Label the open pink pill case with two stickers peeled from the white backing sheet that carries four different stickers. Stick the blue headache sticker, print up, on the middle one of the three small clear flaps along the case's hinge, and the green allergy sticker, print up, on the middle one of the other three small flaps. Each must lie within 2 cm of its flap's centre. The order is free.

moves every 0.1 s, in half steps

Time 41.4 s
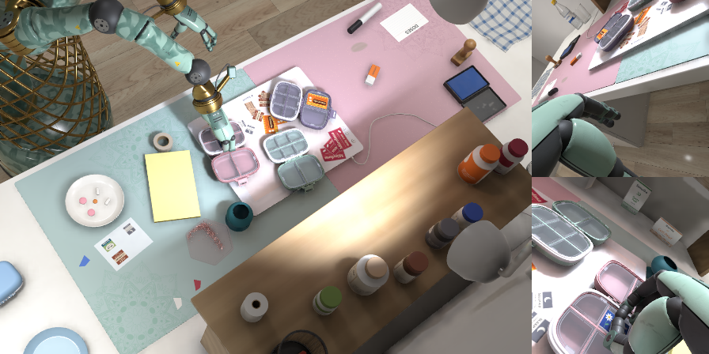C563 R534832433517598507543500410000t515533589i516544590m505536561e465773468 L511833501500600500401500515081t513510603i518411604m503411605e474768556

Rt499498502i499503502m500500501
hold
hold
hold
R496502502
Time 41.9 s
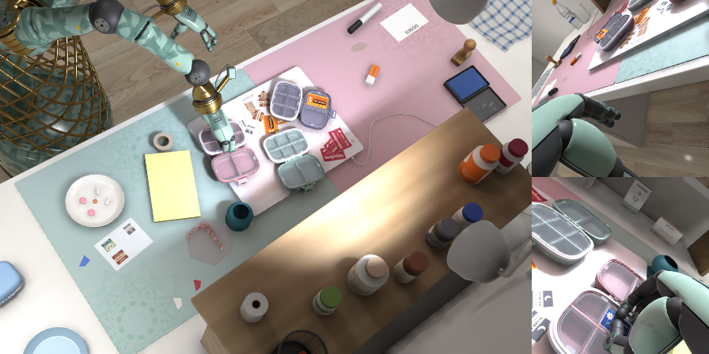C563 R534832433517598507543500410000t514532590i515547592m505536562e465773468 L511833501500600500401500515081t513510603i518411604m503411605e474768556

hold
hold
R496502502
hold
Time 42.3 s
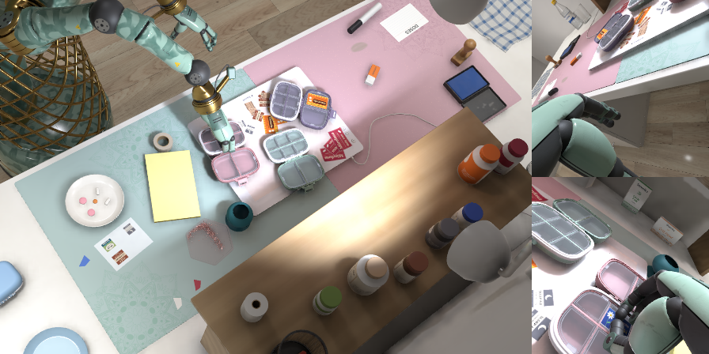C563 R534833433517598507543499410000t515532590i515547592m505536562e465773468 L511833501500600500401500515081t513510603i518411604m503411605e474768556

hold
R497504501
hold
Rt500499501
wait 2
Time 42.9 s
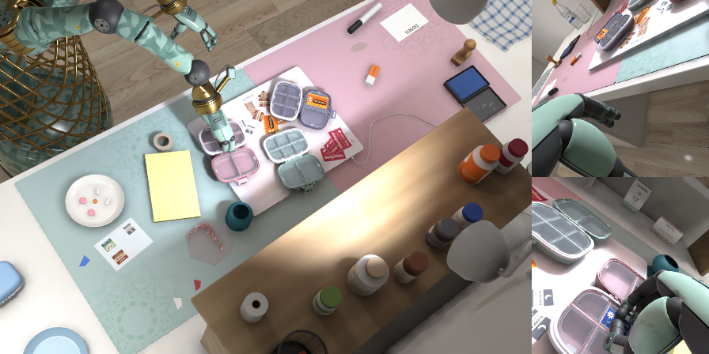C563 R534833433517598507543499410000t515532590i515547591m505536562e465774468 L511833501500600500401500515081t513510603i518411604m503411605e475768556

R498494503
R496482502t500497501i500502501
R497460501
R496448502t500499500i500501500
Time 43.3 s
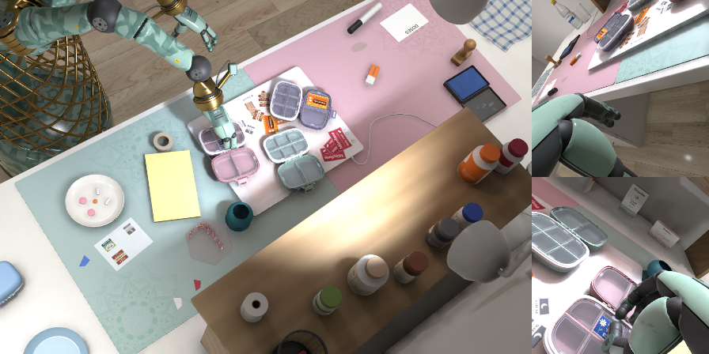C563 R534827432516598507543500410000t515530591i516549592m505536562e464772468 L511834501500600500401500515081t513510603i518411604m503411605e475768556

R495466504
hold
hold
L499500502
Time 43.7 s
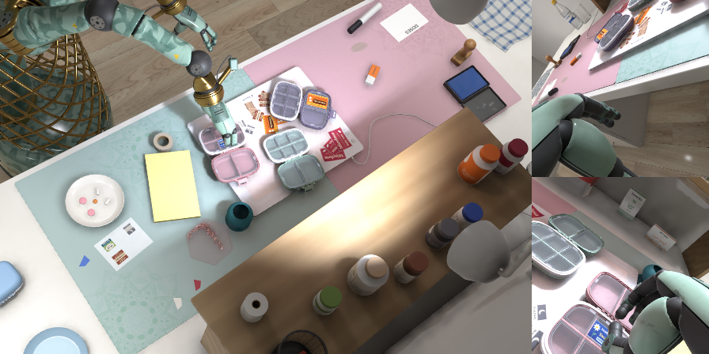C563 R534824433516598507543500410000t515530591i515548592m505536562e463771467 L511833501500600500401500515081t513510603i518411604m503411605e475768556

hold
R496498502
Rt500499501i499501502
Rt500493507i498509509
Rt499479513i497524513
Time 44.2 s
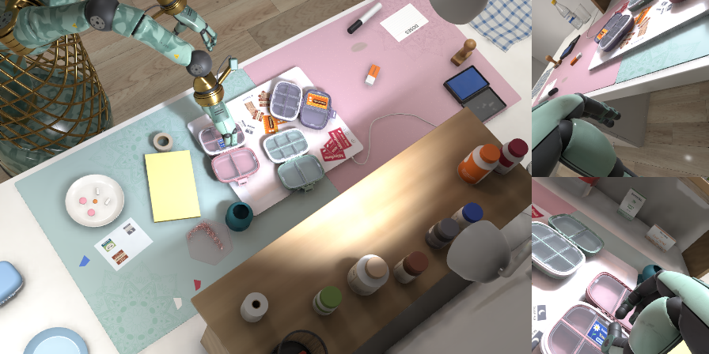C563 R534824433517598507543500410003t515528593i514551596m505536562e463771467 L511833501500600500401500515081t513510603i518411604m503411605e474768556

Rt500469512i497534509
Rt499470506i500529503
Rt499479499i501517498
hold
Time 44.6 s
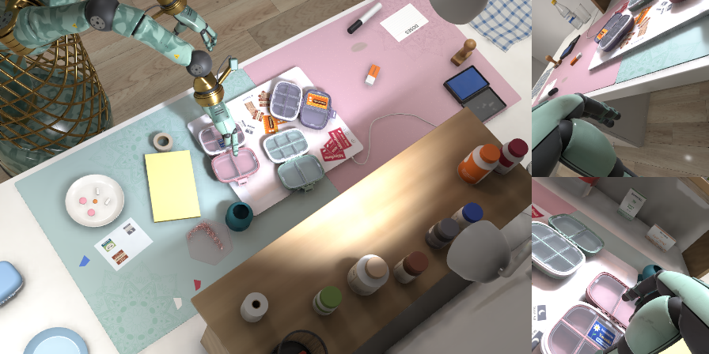C563 R534824433517598507543500410055t514495604i513587604m505536562e463771467 L511833501500600500401500515081t513510603i518411604m503411605e474768556

Rt499495499
hold
Ri500502499
R483494485503500495500t500509501i500491501
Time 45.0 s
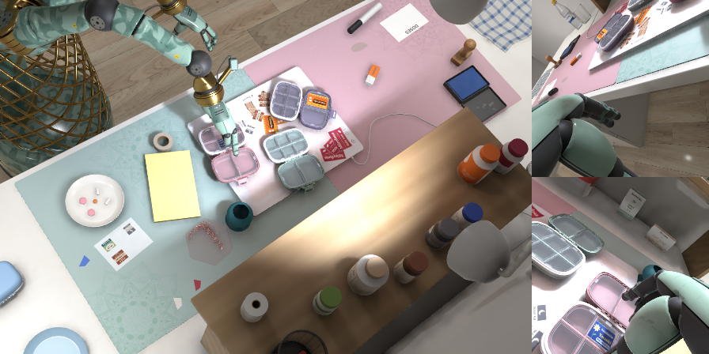C563 R534824433517598507543500410060t513489603i513587605m505536562e463771467 L511833501500600500401500515081t513510603i518411604m503411605e474768556

R459486456506500487500t500512502i500491501
R439482435509500482500t500504501i500501500
R431484425510500480500t500502500i500505498
R429488420511500478500t500503499i500498498
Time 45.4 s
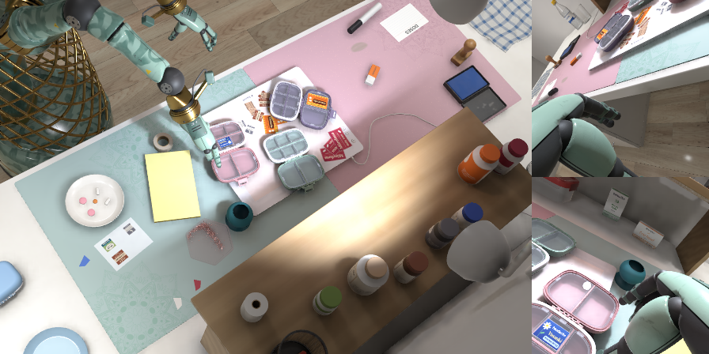C563 R523821419529595514543500410049t513497605i513581606m505536562e452761458 L510833501500600500401500515081t513510603i518411604m503411605e474768556

R431492421511498478500t500503500i500494499
R430494422510498480500t500504500i500497500
R430496422508500479500
R430500422508500479500m500500499
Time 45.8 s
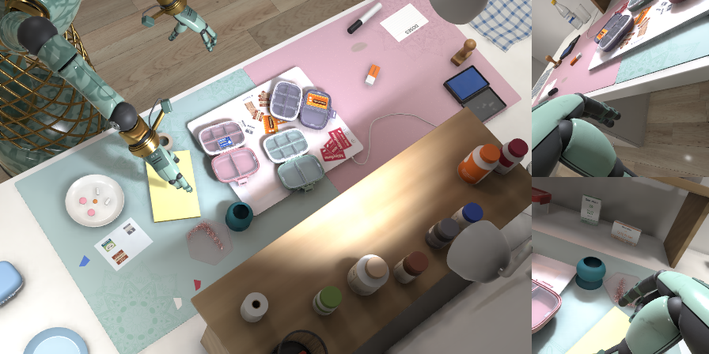C563 R509819401544587522544500410042t513502605i513576606m505536562e434760439 L511833501500600500401500515081t513510603i518411604m503411605e475768556

R430502422510500480500t499500500m500501500
R438506432510500483500t500499500m500500499e440548445
R453508450508500486500e478526475
R465506462505500489500e499514490
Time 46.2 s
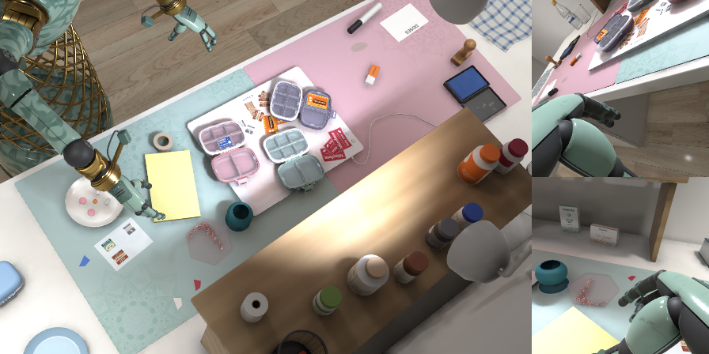C563 R496820386556578529545501411042t513502605i513576606m505537561e420768428 L510833501500600500401500515081t513510603i518411604m503411605e475768556

R468504464502500489500e502514489
R460506455503500488500e497526482
R444512438508500484500e490548470
R436522428509500482500e496564465
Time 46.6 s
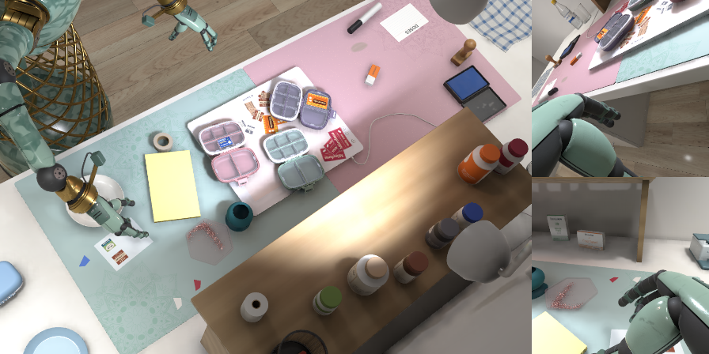C563 R487822375563570532545500411042t513502605i513576606m505536561e418774424 L511833501500600500401500515081t513510603i518411604m503411605e475768556

R441530431507500485500e509574466
R453532446503500490500e517574473
R469532470e514560481
R483524490
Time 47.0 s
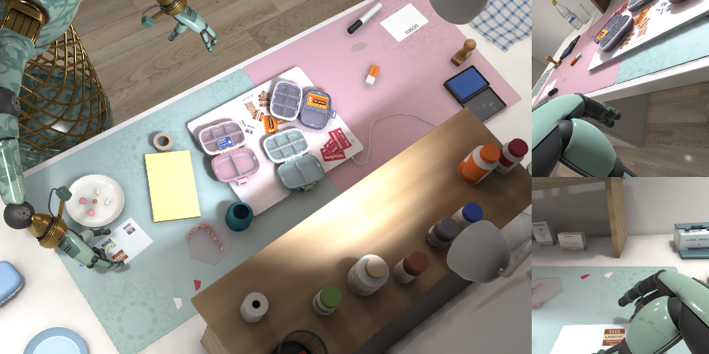C563 R477829362568564535546500411042t513502605i513576606m505536561e420789418 L511833501500600500401500515081t513510603i518411604m503411605e475768556

R491510499
hold
hold
hold
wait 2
